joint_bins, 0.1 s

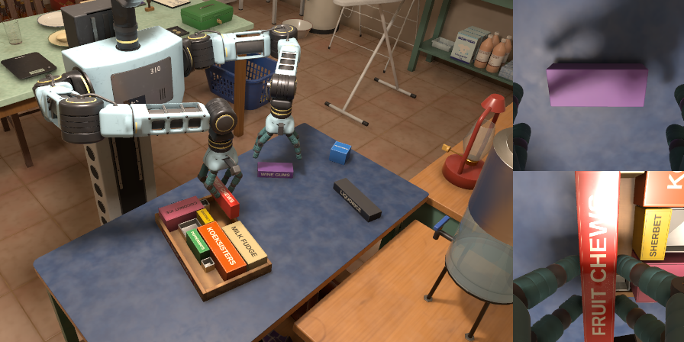R joints 108 15 -103 86 -73 83 -10, 474 -10 109, 0 0 -100, -21 -98 0, 21, tips 19 -18 130, 19 18 130, -19 18 130, -19 -18 130. L joints 102 63 -99 115 -85 89 99, 433 248 85, 0 0 -100, 68 73 0, 112, tips 19 66 131, 19 -66 131, -19 -66 131, -19 66 131. Torso joints 613. Base. Camera 1195 -614 913, -55 56 -62, 69 73 5

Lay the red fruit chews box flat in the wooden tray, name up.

128 128 128 129 128 127 128 12 128 128 128 128 128 128 128 128 128 128 128 128 128 128 128 128 128 128 128 255 128 128 128 128 128 128 128 128 128 128 128 128 128 128 128 128
